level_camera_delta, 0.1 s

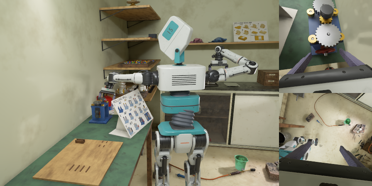R 677 320 1712, 0 100 0, 100 0 5, 128. L -338 557 1767, -22 88 -42, -97 -16 18, 122. Base. Camera 659, -1 24 97, 100 2 0

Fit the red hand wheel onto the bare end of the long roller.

R500500500 L512474511500502499506 B500500500
